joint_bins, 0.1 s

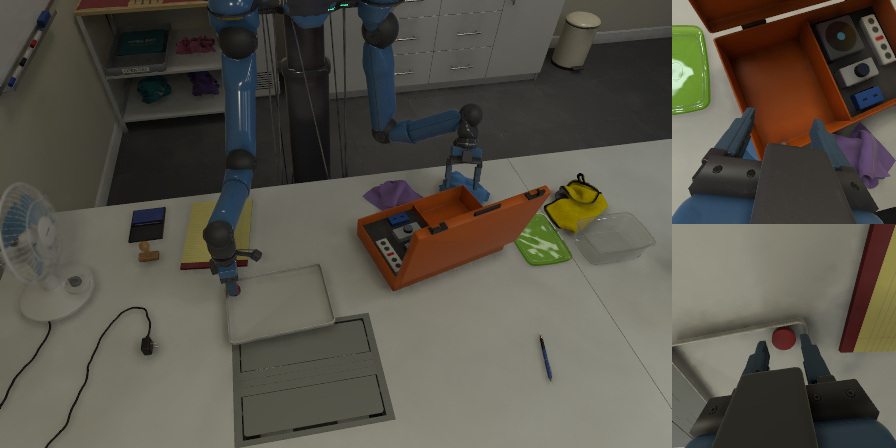R joints 11 30 72 0 -102 75, 602 -319 42, 0 0 -100, -100 -7 0, 46. L joints 54 1 123 34 -108 -55, 397 442 136, 55 -17 -82, -29 -96 0, 80. Torso joints 618. Base. Camera 1444 -143 1182, -67 11 -74, 16 99 0

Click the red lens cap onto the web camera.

128 128 126 128 130 128 125 128 128 128 128 128 128 217 128 128 128 128
